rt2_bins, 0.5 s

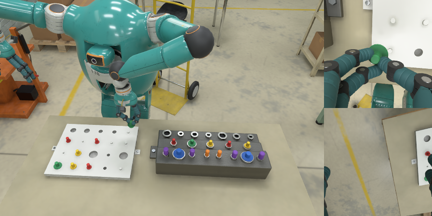R 341 -285 276, 0 0 -100, 0 100 0, 126, tips 0 -75 146, 12 74 147, -12 74 147. L 317 169 106, 5 10 -99, 17 -98 -9, 0, tips 0 8 144, 12 -13 147, -12 -1 143. Base. Camera 960 456 830, -71 -17 -69, -23 97 0

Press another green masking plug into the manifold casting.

0 128 128 128 128 128 128 0 128 128 128 128 128 128 128 128 128 115 209 138 128 128 128 255 128 128 128 128 128 128 128 128 128 128 128 128
